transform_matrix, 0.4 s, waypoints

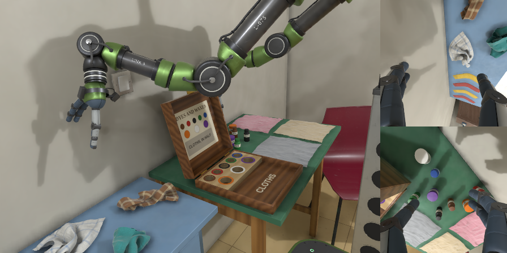R 620 -21 951, 0 0 -100, 85 -53 0, 96, tips 0 -57 146, 12 56 147, -12 56 147. L 532 686 1113, 33 34 -88, -94 6 -33, 126, tips 0 75 145, 12 -74 147, -12 -74 147. Base. Camera -220 948 1357, 69 -63 -34, -70 -71 -10
right matrix: 0.534 0.845 -0.004 0.620 0.845 -0.534 -0.004 -0.021 -0.006 -0.001 -1.000 0.951; gripper: 0.096; thumb: 0.000 -0.057 0.146; index: 0.012 0.056 0.147; middle: -0.012 0.056 0.147
left matrix: 0.060 -0.941 0.334 0.532 -0.937 0.063 0.343 0.686 -0.344 -0.333 -0.878 1.113; gripper: 0.126; thumb: 0.000 0.075 0.145; index: 0.012 -0.074 0.147; middle: -0.012 -0.074 0.147
base: 0.000 0.000 0.000

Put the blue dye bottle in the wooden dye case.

right matrix: 0.692 0.722 -0.001 0.619 0.722 -0.692 -0.002 -0.025 -0.002 0.001 -1.000 0.942; gripper: 0.083; thumb: 0.000 -0.050 0.146; index: 0.012 0.049 0.146; middle: -0.012 0.049 0.146
left matrix: 0.060 -0.940 0.335 0.532 -0.937 0.063 0.344 0.686 -0.345 -0.334 -0.877 1.113
